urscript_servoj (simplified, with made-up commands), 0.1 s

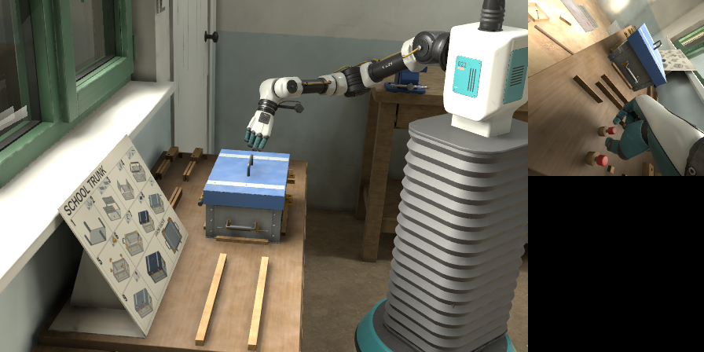R joints 6 60 94 79 -60 -56, 469 -480 68, 20 -17 -96, 65 76 0, 16, tips 15 25 124, 15 68 125, 6 44 74, -10 40 66, -22 39 60. Torso joints 311. Base. Camera 1562 1045 765, -55 -74 -38, -81 58 4
servoj([0.1062, 1.0387, 1.6437, 1.3777, -1.0453, -0.9747])
rq_move(213)
set_thumb([0.015, 0.025, 0.124])
set_index([0.015, 0.068, 0.125])
set_middle([0.006, 0.044, 0.074])
set_ring([-0.010, 0.040, 0.066])
set_little([-0.022, 0.039, 0.060])
set_torso([0.311])
set_base([0.000, 0.000, 0.0000])

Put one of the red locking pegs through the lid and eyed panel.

servoj([0.1058, 1.0392, 1.6447, 1.3777, -1.0450, -0.9737])
rq_move(234)
set_thumb([0.015, 0.031, 0.124])
set_index([0.015, 0.064, 0.125])
set_little([-0.021, 0.039, 0.059])
set_base([0.000, 0.000, -0.0004])
